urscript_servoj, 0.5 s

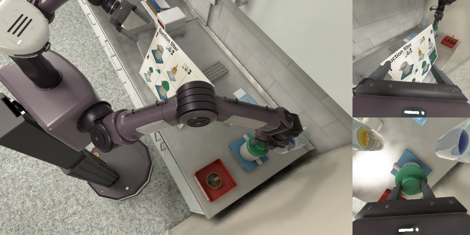R joints -40 146 -32 68 -1 61 -70, 473 -631 140, 0 0 -100, 40 -92 0, 49. L joints 75 58 -42 121 -65 14 -90, 473 56 312, 32 -78 -54, -93 -35 -5, 110. Torso joints 733. Base. Camera 39 -499 900, 34 25 -91, 66 -75 4
servoj([-0.7047, 2.5519, -0.5666, 1.1949, -0.0104, 1.0605, -1.2177]) # right
rq_move(142) # right
servoj([1.3008, 1.0086, -0.7362, 2.1184, -1.1407, 0.2450, -1.5769]) # left
rq_move(0) # left
set_torso([0.733])
set_base([0.000, 0.000, 0.0000])

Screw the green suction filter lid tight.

servoj([-0.6765, 2.4642, -0.3714, 1.1614, -0.4523, 1.0343, -0.4698]) # right
rq_move(164) # right
servoj([1.3012, 1.0075, -0.7368, 2.1174, -1.1410, 0.2447, -1.5773]) # left
